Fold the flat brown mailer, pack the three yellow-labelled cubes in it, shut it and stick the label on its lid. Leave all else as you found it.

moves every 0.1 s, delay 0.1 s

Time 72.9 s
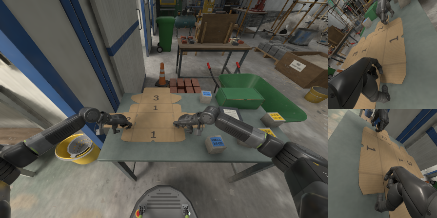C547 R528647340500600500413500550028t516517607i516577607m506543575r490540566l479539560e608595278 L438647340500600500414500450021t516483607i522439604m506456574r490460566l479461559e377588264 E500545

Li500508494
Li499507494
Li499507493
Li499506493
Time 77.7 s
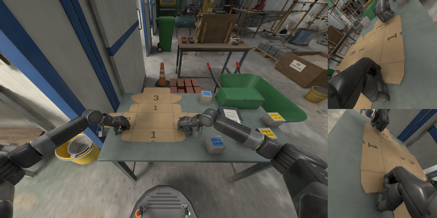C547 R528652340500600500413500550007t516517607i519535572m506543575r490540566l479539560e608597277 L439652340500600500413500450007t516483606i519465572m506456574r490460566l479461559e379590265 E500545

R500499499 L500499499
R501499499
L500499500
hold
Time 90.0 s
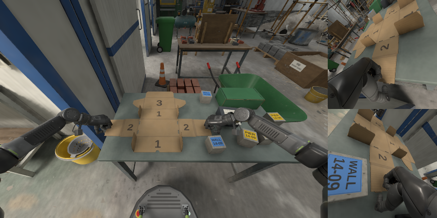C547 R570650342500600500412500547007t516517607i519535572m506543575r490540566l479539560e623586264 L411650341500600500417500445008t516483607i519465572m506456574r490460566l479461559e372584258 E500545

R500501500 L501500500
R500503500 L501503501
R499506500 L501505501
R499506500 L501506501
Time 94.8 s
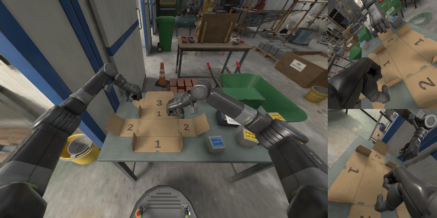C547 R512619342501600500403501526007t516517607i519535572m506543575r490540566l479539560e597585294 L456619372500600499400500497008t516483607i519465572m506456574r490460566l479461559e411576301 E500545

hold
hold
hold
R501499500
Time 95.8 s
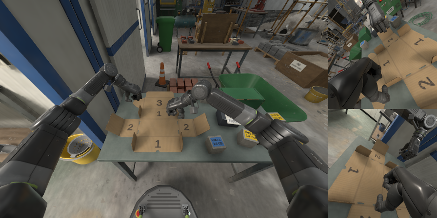C547 R512619343500600500403500526007t516517607i519535572m506543575r490540566l479539560e597585294 L456619372500600500400500496008t516484607i519465573m506456574r490460566l479461559e411577302 E500545

Lt503513515i501477549
Lt501523514i498443546
Lt499523507i496436521
Lt498514502i495456501
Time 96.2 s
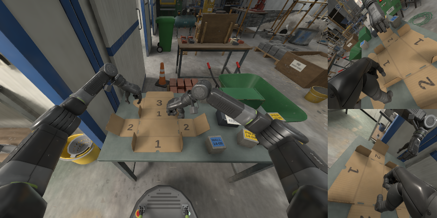C547 R512619343500600500403500526007t516517607i519535572m506543575r490540566l479539560e597585294 L456619372500600500400500496063t517509623i517406627m506456574r490460566l479461559e411577302 E500545

Lt498505500i497481496
Lt499502500
hold
hold
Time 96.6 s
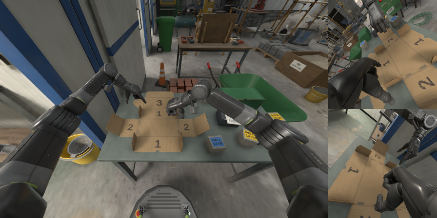C547 R512619343500600500403500526007t516517607i519535572m506543575r490540566l479539560e597585294 L456619372500600500400500496071t516512623i515395624m506456574r490460566l479461559e411577302 E500545

Rt500500501i500500504
Rt501496508i501503526m500501511r500500503l500499501 Lt499500500
Rt503486515i502528549m499512532r499502527l502497513
Rt501477514i502561545m498540546r496528551l499509538
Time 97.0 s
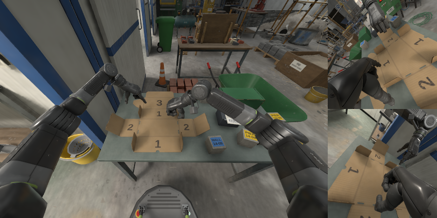C547 R512619343500600500403500526016t517511616i520540603m505545590r490538575l479537564e597585294 L456619372500600500400500496072t515512623i515395624m506456574r490460566l479461559e411577302 E500545

Rt499477507i501565521m499559535r497559548l493542546
Rt498487501i500539501m499549515r499557525l491562527
R500499499t498495499i499514497m500522501r501532505l495552503
Rt499498500i500505499m500508500r501514498l500524494
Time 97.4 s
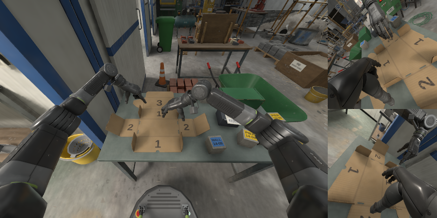C547 R512619343500600500403500526096t516489623i521604625m504603625r488599623l472599605e597585294 L456619372500600500400500496072t515512623i515395624m506456574r490460566l479461559e411577302 E500545

Rr500509499l501509495
Rl500504498
hold
hold
R497500499t499502501i500498501m500499500r500499500 L500500499
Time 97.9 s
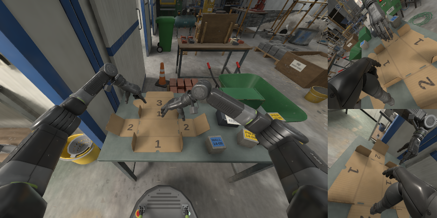C547 R512619343500600500403500526096t516488623i521606624m504606626r488607622l472604602e597585294 L456619372500600500400500496072t515512623i515395624m506456574r490460566l479461559e411577302 E500545

R479505499500500497500t499511501i500490501m500494499r500493500l500496502 L501500501501500500500t500494501i500505501
R460511498499499494500t500516501i500486501m500488500r500488500l500492504 L502501504t500489501i500511501
R449514498498499492500t500514500i500488500m500488500r500489499l500493504e453498524 L502502506502500500500t500488501i500513501
R453516499498500493500t500506500i500490500m500487500r500489500l500495503e455498520 L501502507t500487500i500513500
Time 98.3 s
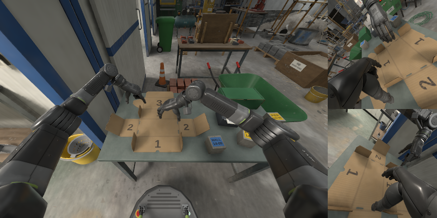C547 R502622343505600499403505525079t515501624i521593626m504597625r488597622l472598605e585586300 L456619374500600501400500496059t515504624i515404625m506456574r490460566l479461559e412576302 E500545

R466519499499500495500t500505500i500495500m500494500r500490500l501493503 L502502506502500500500t500488500i500513500
R481523498500500497500i500497500m500495500r500495500l501496502 L504501506t500487500i500513500
R493526499t500505500m500500501r500497500l500495502 L504501505502500500500t500487500i500513500
R499527498t500509500i500497500m500498500l500496501 L504501506t500489500i500512500
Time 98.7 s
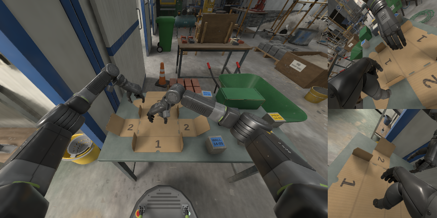C547 R491630342512599497404513525064t515508624i521586626m504588625r488587622l473591609e576587302 L457621376500600503400500496035t515488624i515421625m506456574r490460566l479461559e415576304 E500545

R501528499t500501500i500499500m500499500 L503503505t500491500i500512500
R501527499t500497500m500497500 L502503505501500500500t500491500i500511500
R501524499 L502505504502500500500t500491500i499505500
R500519499m500499500 L502506504t500499500i500501500
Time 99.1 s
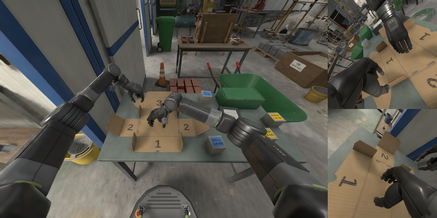C547 R490641342512599497404512525061t515509624i521585626m504586626r488586622l473588609e575593300 L458622379500600504400500496015t515476625i515435625m506456574r490460566l479461559e418576305 E500545

R500515499 L502510502t500492498i501510498m500500499r500500499l500500499
R501512499500500500500 L501513501t500498500i500502500m500500501r500500501l500499500
R501512499 L501516500t500496499i500504499m500500501r500500501
R502515499i500502500 L501518500t501487496i502511496m500500498r500500498l500500498
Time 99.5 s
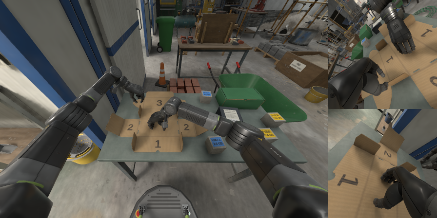C547 R490646343511599498404511525061t515508624i521584625m504584625r488586622l473588609e574595299 L458627381500600505400500496007t515470624i516440625m506457574r490460566l479461559e421577306 E500545

R503516499 L500519500t500501500i500499500m500500499r500500499l500501500
Ri500505500m500504500 L500519500t500496499i500503499m500500499r500500499l500500499
Ri499506501m500505501 L500519501t499506503i498491503m500500501r500500501l500500501
Ri499507501m499506501 L500517501t500503502m500500501r500500501
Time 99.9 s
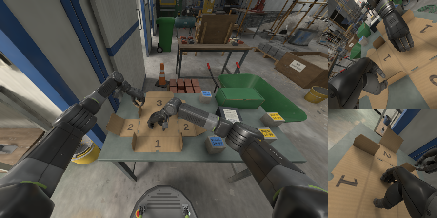C547 R489647344508600498404508525059t515508624i521581624m504582624r488586622l473588609e574596300 L458635381500600505400500496001t515466623i516443624m506456573r490460565l478461558e424579307 E500545

Ri499508501m499507501 L500511501
Ri499509501 L500504500
Ri499510501m500507501
Ri499510501m500507502
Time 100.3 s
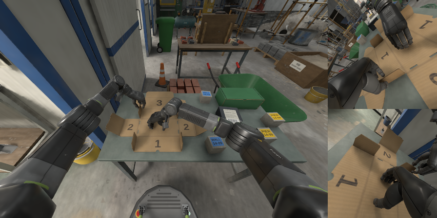C547 R489646344508600498403508525060t515508624i521582625m504584624r488586622l473588609e574596300 L458638381500600505400500496007t515469625i515438626m506456574r490460566l478461559e425580307 E500545

Ri499511501
Ri499512501
hold
Ri499513500 L499500502
L499500503
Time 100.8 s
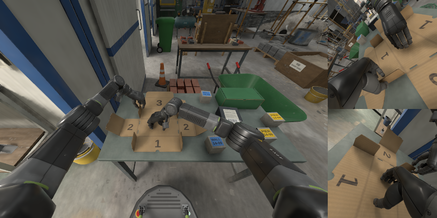C547 R489646344508600498403508525061t515508624i521582626m504586625r488586622l473588609e574596300 L458638381500600505400500496007t515469625i515438626m506456574r490460566l478461559e425580307 E500545

Ri498514499
Ri498515499
hold
Ri498516498
Rm500504501 Lt500494500i501506500
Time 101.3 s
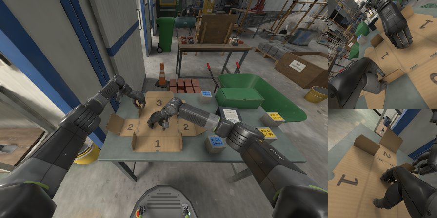C547 R489646344508600498403508525062t515508624i521583626m504586625r488586622l473588609e574596300 L458638382500600505400500496007t515469625i515438626m506456574r490460566l478461559e426580307 E500545

Ri498517498
Lt500494500i501507500
Lt500494500i501506500
Lt500494499i501506499
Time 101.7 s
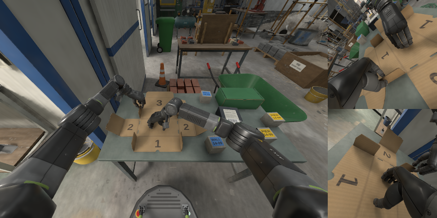C547 R489646344508600499403508525064t515508624i520589625m504586625r488586622l473588609e574596300 L458638382500600505400500496000t515462625i516446626m506456574r490460566l478461559e426580307 E500545

Ri500511499 Lt500498499i500503499
Lt501488495i502513495m500500498r500500499l501500499
Ri501509499 Lt502478491i504522490m500500497r500500497l501500497
Ri501508499 L499500501t503472487i505528486m500500497
Ri501508500m499504502 Lm500500497r500500497l501500497
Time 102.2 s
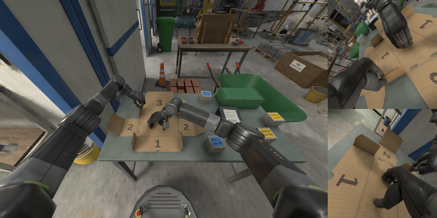C547 R489646344507600499403507525064t515508624i520589625m505586625r488586622l473588609e575596299 L458638382500600505400500496000t515460624i517448626m506456572r490460564l479461557e426580307 E500545

Ri501507500 Lm500500497r500500497
Ri501506500 L499500500i505527485m500500497r500500497l500500498
Ri501506500 L499498499503500501500m500500497r500500497l500500498
Ri501505500 L498495495507500501500
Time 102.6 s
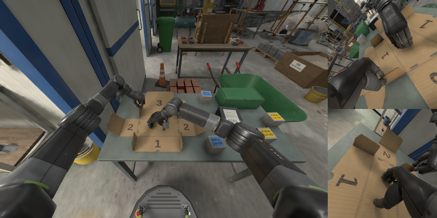C547 R489646344507600499403507525064t515508624i520588625m505585625r488586622l473588609e574596299 L458638381500600506400500496000t515460624i517448625m506456568r490460560l479461554e424580306 E500545

Rm498504502 L498492491512500501500i505527486m500500497r500499497l500499498e454515479
Ri501504500 L499490488515500500500
L500490486517500500500m500500497
Ri502504500 L500492485518500500500t504473487m500499498r499499499l500499499
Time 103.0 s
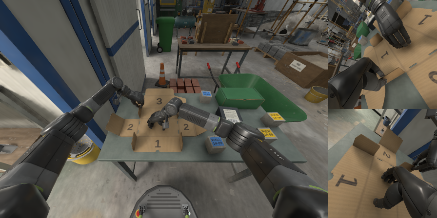C547 R489646344507600499403507525063t515508624i520587625m505584625r488586622l473588609e575596299 L458635378498597525400499496000t515460624i517448626m506456564r491459557l479460552e407586297 E500545

Ri502504501m498506502 L500493485519500500500
L500494485519501500500
Ri502503500m497507501 L500495484518501501500r500498499l500499499
Ri502503500 L500496484518500501500
